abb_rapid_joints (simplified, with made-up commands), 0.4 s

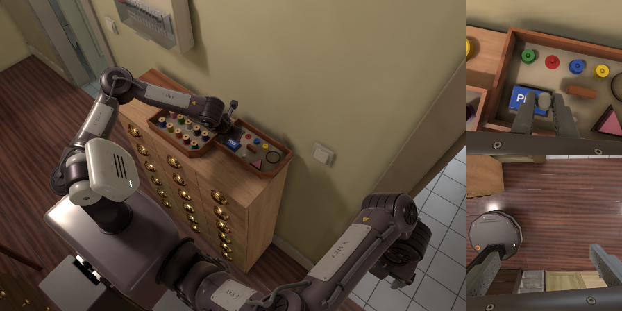R joints 7 140 -15 96 -78 49 91, 348 -529 279, 0 0 -100, 0 -100 0, 110. L joints 110 20 -113 93 -65 -10 -15, 602 70 94, 48 3 -88, 5 -100 0, 20. Torso joints 883. Base. Camera -11 -400 1087, 44 35 -83, 59 -80 -2
T_ROB_R: MoveAbsJ [7.0,140.2,-15.1,96.2,-78.4,48.9,91.3], v10, fine, tool0;
T_ROB_R: g_MoveTo 110.0;
T_ROB_L: MoveAbsJ [109.8,20.3,-113.5,92.8,-65.2,-10.3,-15.2], v10, fine, tool0;
T_ROB_L: g_MoveTo 20.3;
Set_torso [882.8];
Set_base [0.0,0.0,0.0];

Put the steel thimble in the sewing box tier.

T_ROB_R: MoveAbsJ [7.0,140.3,-15.0,96.4,-78.4,48.9,91.5], v10, fine, tool0;
T_ROB_L: MoveAbsJ [107.2,15.9,-112.6,93.9,-62.8,-12.4,-16.5], v200, fine, tool0;
T_ROB_L: g_MoveTo 16.8;
Set_base [0.0,0.2,0.0];
